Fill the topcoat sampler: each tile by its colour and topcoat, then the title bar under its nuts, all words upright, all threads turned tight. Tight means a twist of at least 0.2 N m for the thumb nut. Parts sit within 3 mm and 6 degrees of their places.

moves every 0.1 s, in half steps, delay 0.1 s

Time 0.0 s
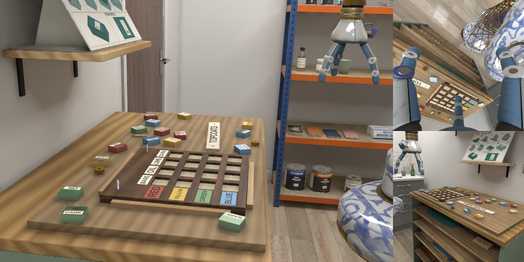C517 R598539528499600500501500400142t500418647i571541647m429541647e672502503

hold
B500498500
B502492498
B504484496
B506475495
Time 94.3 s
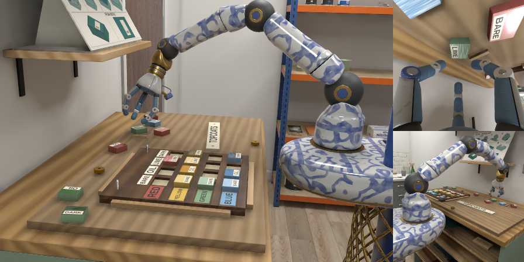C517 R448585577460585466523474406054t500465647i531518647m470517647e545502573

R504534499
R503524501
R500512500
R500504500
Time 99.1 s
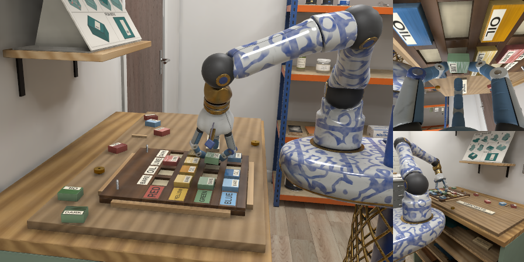C517 R511585496499589546422470555035t500472647i524514646m482510645e588506482

R501510502497498499500
R501506502
R504504502
R504502502
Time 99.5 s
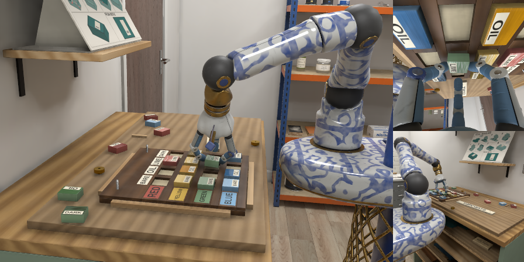C517 R511588496498590545422471555035t500472647i524514646m482510645e588506482

R501502502502500496500
R497504499505500489500
R496506498508500487500
R495506496508500487500
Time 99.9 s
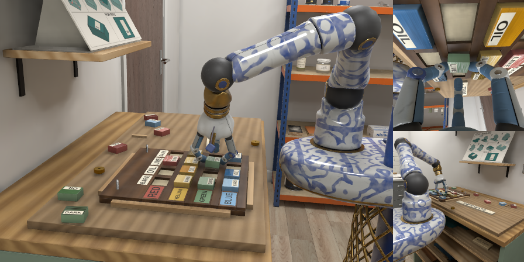C517 R511588496501589546421473554035t500472647i524514646m482510645e586507481

R496504498
hold
R500502500
hold
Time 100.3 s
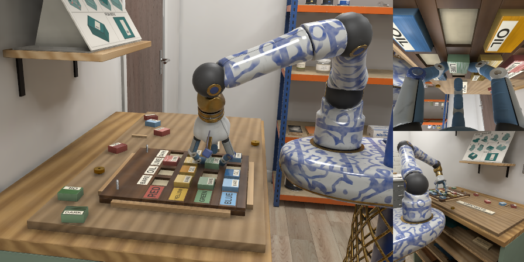C517 R511589496506587550419475553035t500472647i523514646m482510645e583510480

hold
Rt500502499i499498500
Rt500501500i501500500
Rt500499500m499501500
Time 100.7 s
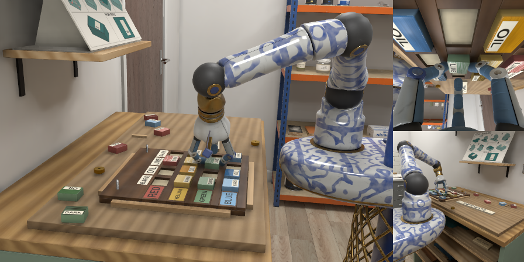C517 R511589496506587550419475553035t500472647i523514646m482510645e583510481

Rt500498500i502501500m498501500
R498502501t500498500i503501500m497502500
Rt500497500i504501500m497502500
Ri505502501
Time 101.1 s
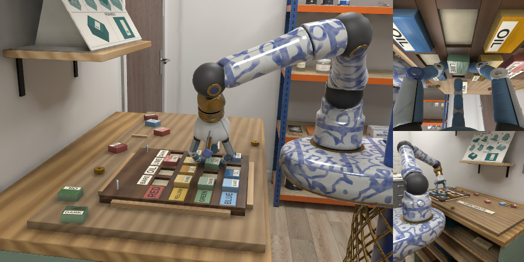C517 R511589496506587549419475553037t500470647i523515646m480511645e583510481

R500502500t500497500
Ri506503501
hold
Rt500498500i507503501
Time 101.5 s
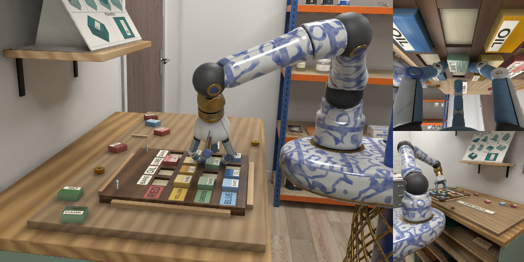C517 R511589496506587549419475553040t500468647i523515645m478512645e583510481

hold
Rt500498500i508503502
R500498500
R500490500t500498501i508503502
R498484501t500501501i508503502
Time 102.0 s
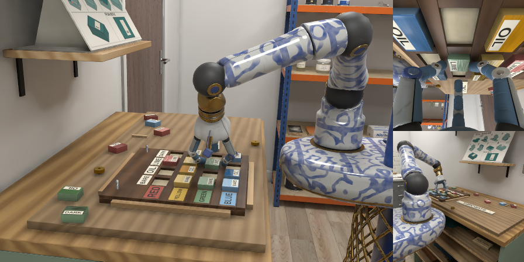C517 R511589496506587549419475553044t500467646i526516646m478512645e583510481

R498480501
R499482506500502500500t500498500i502501500m493504501
R494490513499506503500t500498499i499499499
R483496533497516509500i498499499m493504501
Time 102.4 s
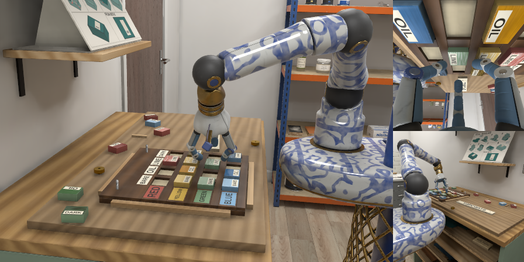C517 R511585496506587549420475554050t500466647i532519647m476514645e583508482

R471498558492528517500
R459498580487538523500
R449498601484546527500e464486529
R445500609483552528500e454490533
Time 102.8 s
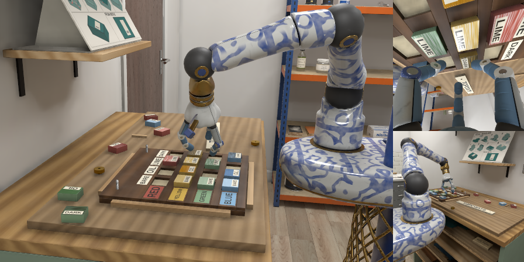C517 R503585510505591541438470573053t500465646i531518646m471517646e579506485

R443500610482556527500e444490539
R444498611481556525500e437492546
R444498611482556524500
R444498611481556522500
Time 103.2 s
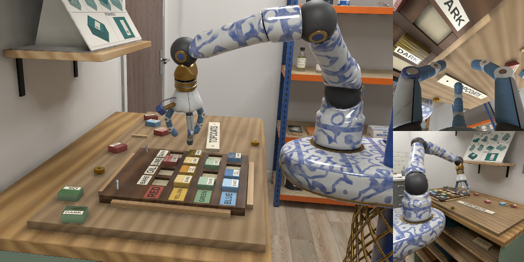C517 R491585534502596527480474595054t500465646i531518646m471517646e567504494

R443500610479558519500
R444500611479558516500
R443500610480558513500
R449498601479554512500
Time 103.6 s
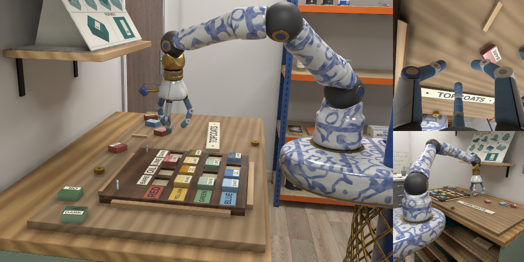C517 R479585558498599512525489596054t500465646i531518646m471517646e551505509

R456500586482546509500e446526574
R467500563487532506500
R482500534492518503500
R493500514497508502500
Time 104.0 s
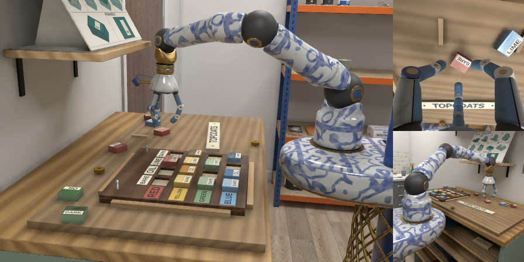C517 R470585574495600501553502585054t500465646i531518646m471517646e539510525

hold
R500500500
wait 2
R500502500
R500508500
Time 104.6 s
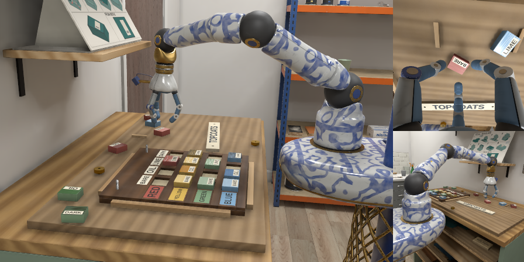C517 R469585575494600500555503584054t500465646i531518646m471517646e538511527

R502520499
R502530499
R502534499
R500532500
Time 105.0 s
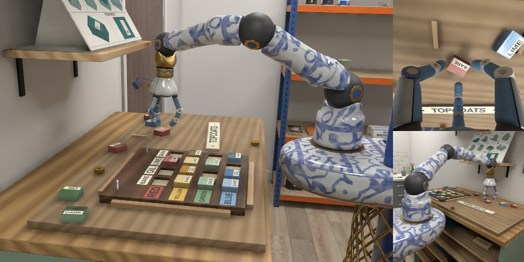C517 R470589575494600500555503584054t500465646i531518646m471517646e537512527

R500524500
R503512501
R502504499
R500500500
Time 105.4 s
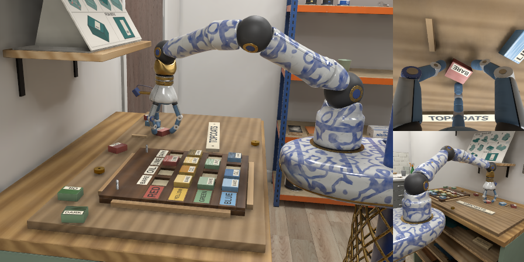C517 R470594575494600500555503584054t500465646i531518646m471517646e536514527

hold
Rt500502500i498499500m502499500
Rt500505500i496498500m504498500
hold
Rt500505500i496498500m503498500
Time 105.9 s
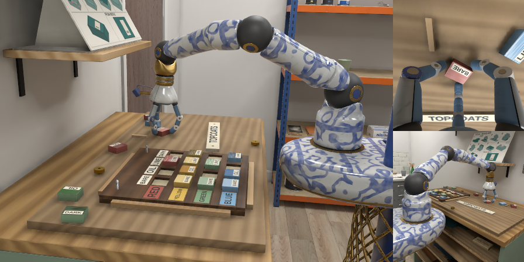C517 R470594575494600500555503584050t500467646i529517646m472516646e536514527

Rt500504500i496498500m503498500
Rt500504500i496498500m503498500
Rt500505500i496498500m503498500
Rt500501500i499500500m501500500
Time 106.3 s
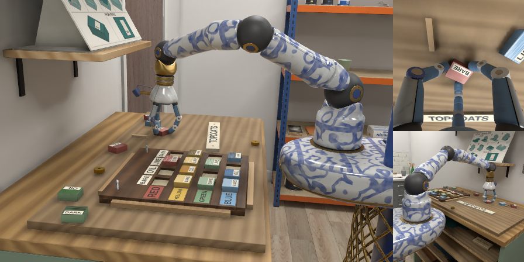C517 R470594575494600500555503584041t500473647i525515647m475514646e536514527

Rt500502499i497498499m503499499
Rm504499499
hold
hold
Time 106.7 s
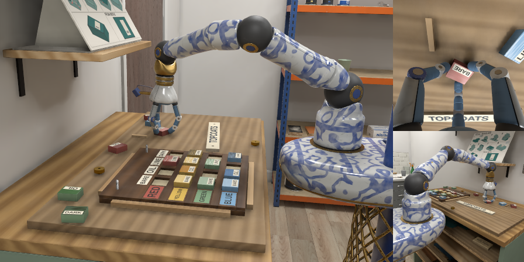C517 R470594575494600500555503584039t500474646i525514647m476514646e536514527

R500490500i496499499
R499478498
R501458494502496499500
R503442486502488499500
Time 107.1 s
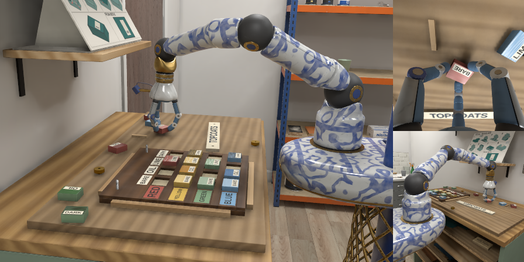C517 R470591575494600501554503584039t500474646i525514647m476514646e537513527

R503448465502466499500t500501500e522476486
R506464441502442499500e526476473
R505482417502422499500
R508494404502410499500
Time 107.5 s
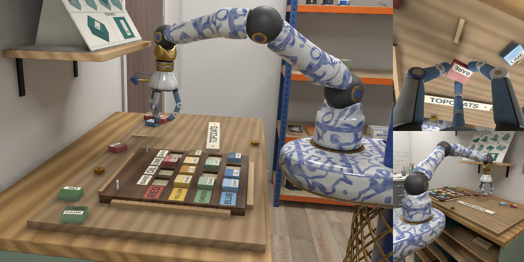C517 R471581565494600501525501597039t500474646i525514647m476514646e542507523

R510500400504404499500
R511500397503402501500i496500499
R511500397502402499500e530482473
R509500398502402499500e527488475
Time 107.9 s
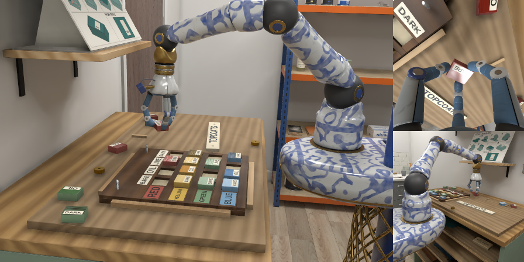C517 R473581543494600500455498589039t500474646i525514647m476514646e550501517

R508500396503402501500e524488479
R509498398503402501500e522490483
R509500398503402501500e519494485
R509502398503402501500e514498486
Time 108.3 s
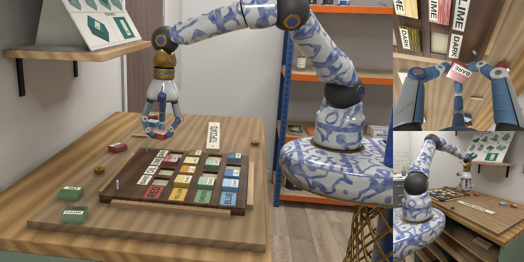C517 R475581520495600499407496535039t500474646i524515647m476514646e555498512

R508500399501402502500e510500486
R509498398500402500500
R509500398501402502500
R510500400501402502500
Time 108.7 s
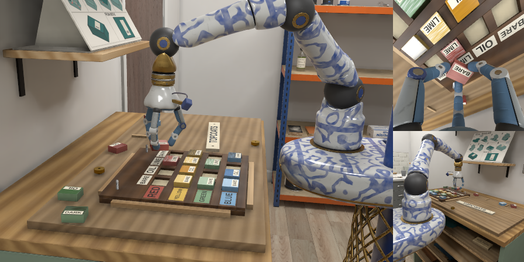C517 R477581498496600498407495463039t500474646i524515647m476514646e558498509

R509500398501402502500
R509500401501404502500
R507502409501412502500e492528477
R506504422501426502500
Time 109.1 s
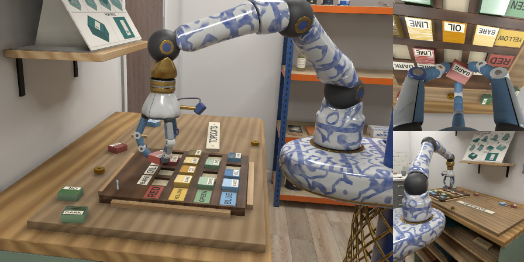C517 R479582476496600497455496411039t500474646i524515647m476514646e556502505

R505516446499448503500
R505528471498470501500
R502526489
R501520497
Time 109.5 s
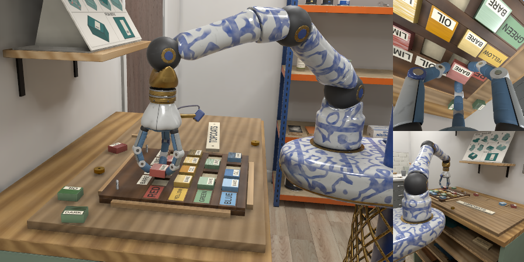C517 R480586466496600497488496401039t500474646i524515647m476514646e555507502

hold
R501502502500500500500
hold
Ri496499499
hold
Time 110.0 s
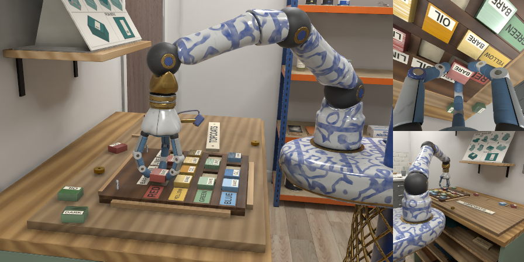C517 R480588466496600496488496401039t500474646i524515647m476514646e554508501

R501500504498500504500
R501502509497500507500
R503502508
R501504502501500502500
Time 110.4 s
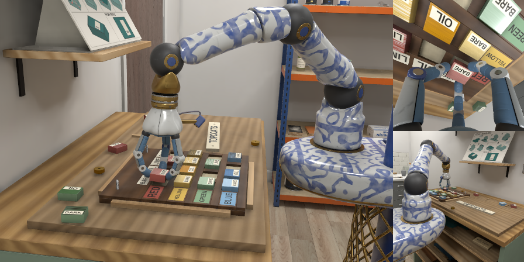C517 R480588467493600495488494401039t500474646i524515647m476514646e556506502

R500506500
R501506502
R502502503
R505502504
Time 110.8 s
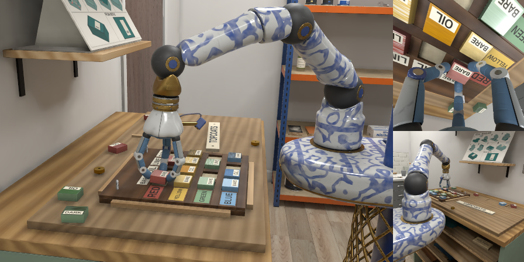C517 R480589467493600496488495401039t500474646i524515647m476514646e556506502

R503502501504500495500
R497502499508500490500
R493506497508500487500
R496506498507500488500
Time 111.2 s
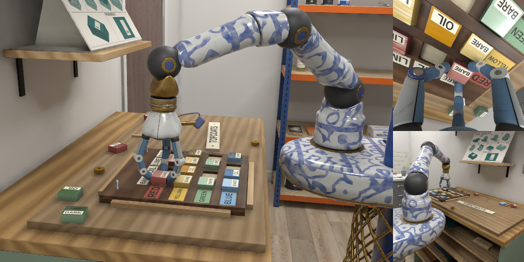C517 R480590467498600499488499401039t500474646i524515647m475514646e554508501

R497504499
R497502499501500497500
R500502500t500500499i497499499m504499499
hold
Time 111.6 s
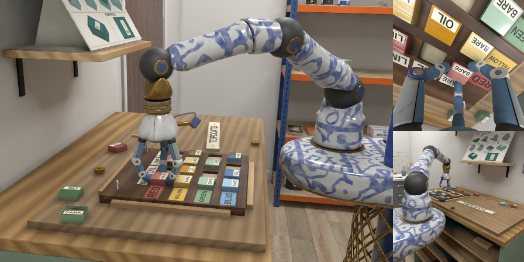C517 R480591467502600502488502401039t500474646i524515647m476514646e551514501

hold
R500500500i496499499
Ri497499499m503500499
R501500497i499500500m501500500
R499500496500502500500t500499500i501500500m499500500
R499498496t500498500i501501500m499501500
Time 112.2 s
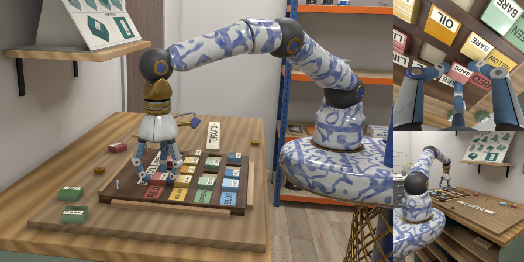C517 R480591467502600501488502401040t500473646i525514647m476514646e551514500

R499496498t500498500i502502500m498502500
R500492500
R501488502m499501500
R501482502t500499500
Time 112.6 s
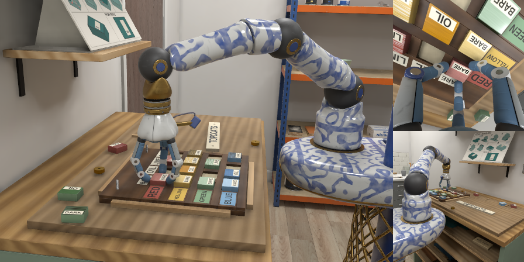C517 R480590466502600501487502401044t500471646i527516647m474515646e550514500

R499476506t500499501m499500500
R497472524501502502500t500498501
R493472548501504504500
R491482580499508506500i500499500
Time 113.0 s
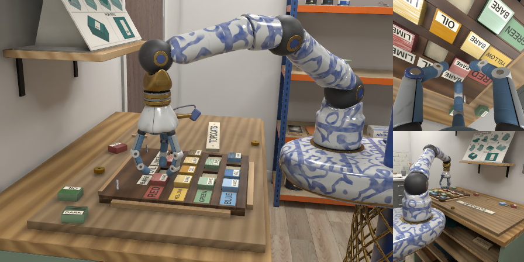C517 R479585468502600502487502401046t500470646i527516647m473515646e551512502

R487492607500510507500t500503500i497498500m502499500e518448534
R484498621501512509500t500505500i495497500m504498500e516454535
R484498624501512509500t500505500e512460540
R483498626501512509500t500501500i499499500m502499500
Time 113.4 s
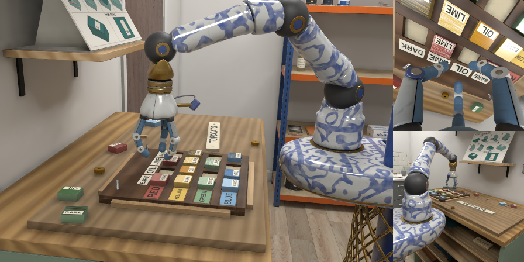C517 R476583489496600501480501402042t500472647i525515647m474514646e555501509

R484500628501512509500t500503499i496498498m504498499
R483500626501512509500t500501500i498499500m502499500
R483498626501512509500t500503499i496498499m503499499
R483500626499512510500m502499499e494486542
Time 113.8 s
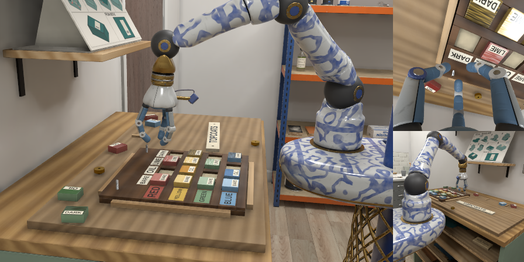C517 R472583517490599502471499404034t500475646i522513646m478513646e555494520

R483500626499514510500t500500501i501500500m500500501
R483500626499514510500t500499501m499500501
R481498628499512510500i502501501
R483498626499512510500
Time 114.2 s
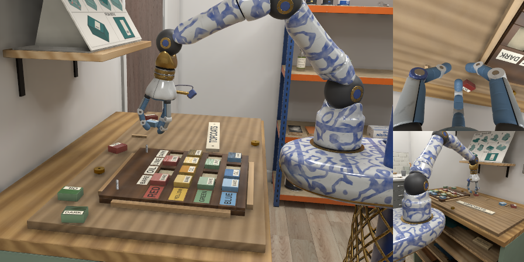C517 R468583545483599502462496408033t500476647i521512646m479512646e553492530

R484500624499512510500
R482500625499512510500e479510552
R481500628499512510500e478516553
R483500626499512510500e478518560
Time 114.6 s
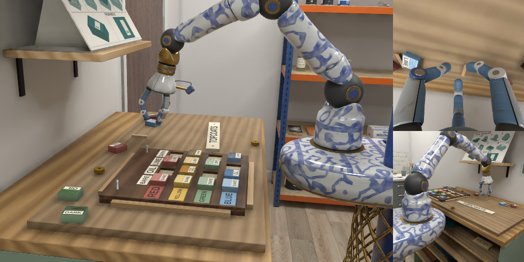C517 R464583572476597503454492411034t500475647i522513647m478512647e549493542

R483500626498512511500e479522566
R483500626498512511500e479528569
R484500624498512511500e481532570
R486500610497510509500e485532565
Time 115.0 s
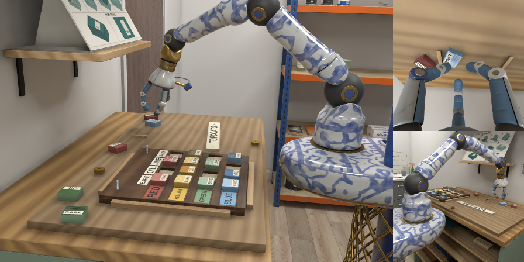C517 R460583600470595504447487416034t500475647i522513647m478512647e544498556

R488500590498508508500
R491502559
R495504529501502504500
R499502510
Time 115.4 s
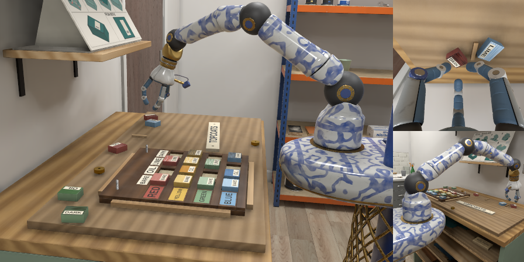C517 R457583619466594504443483419034t500475647i522513647m478512647e541505568

hold
hold
R499500498
hold
hold
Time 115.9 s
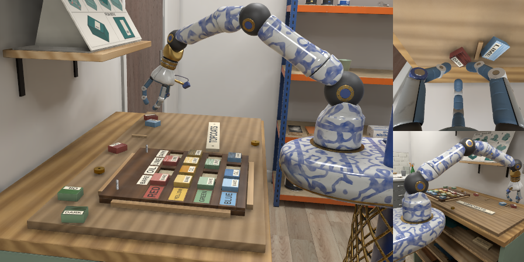C517 R457584621464593504443482420034t500475647i522513647m478512647e541505569

R496500501
R488500501499498498500
R473502499499496496500
R458506499499494496500
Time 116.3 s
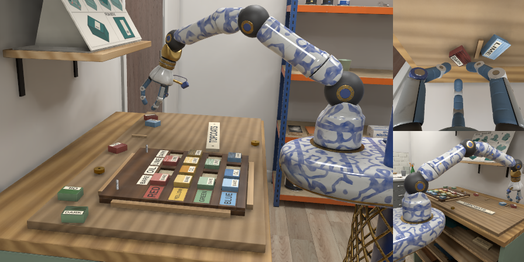C517 R455584621465594504444482419034t500475647i522513647m478512647e541506570

R454518499499492496500
R460526500499492496500
R473530499
R487528499499498498500
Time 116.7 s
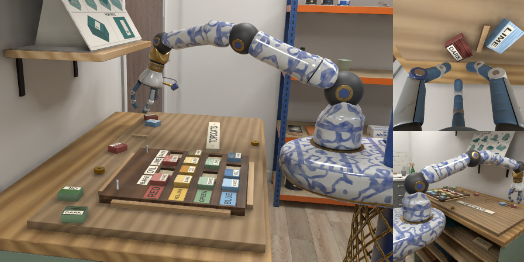C517 R446588620469595502448485416034t500475647i522513647m478512647e535520575

R497518499
R501510502
R504504499
R512500499
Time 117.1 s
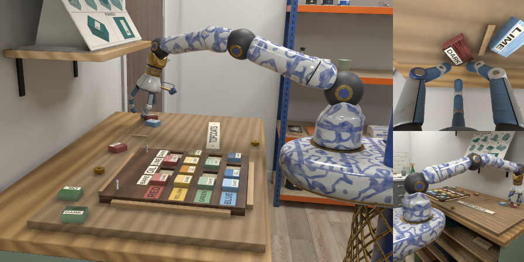C517 R446592620470595501448484416034t500475647i522513647m478512647e533524577

R525500498
R539498498
R548498497
R547498495
